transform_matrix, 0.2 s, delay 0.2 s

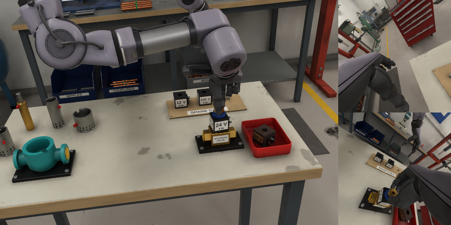R 468 -341 123, 0 -1 -100, 43 90 -1, 18, tips 14 29 124, 22 62 125, 5 62 125, -11 40 61, -27 38 56. L 623 1 134, 0 0 -100, -100 0 0, 96, tips 15 12 123, 26 -105 124, 5 -106 125, -16 -106 122, -40 -102 103. Camera 156 -1024 589, 21 82 -54, 95 -30 -8
right matrix: -0.903 0.430 -0.002 0.468 0.430 0.903 -0.010 -0.341 -0.003 -0.009 -1.000 0.123; gripper: 0.018; thumb: 0.014 0.029 0.124; index: 0.022 0.062 0.125; middle: 0.005 0.062 0.125; ring: -0.011 0.040 0.061; little: -0.027 0.038 0.056
left matrix: 0.001 -1.000 0.000 0.623 -1.000 -0.001 -0.001 0.001 0.001 0.000 -1.000 0.134; gripper: 0.096; thumb: 0.015 0.012 0.123; index: 0.026 -0.105 0.124; middle: 0.005 -0.106 0.125; ring: -0.016 -0.106 0.122; little: -0.040 -0.102 0.103

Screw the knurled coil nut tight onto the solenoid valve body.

right matrix: -0.254 0.967 0.001 0.467 0.967 0.254 -0.005 -0.339 -0.005 -0.001 -1.000 0.122; gripper: 0.003; thumb: 0.017 0.045 0.120; index: 0.021 0.056 0.123; middle: 0.005 0.055 0.122; ring: -0.011 0.041 0.057; little: -0.027 0.039 0.053
left matrix: 0.002 -1.000 0.000 0.623 -1.000 -0.002 0.000 0.001 0.000 0.000 -1.000 0.134
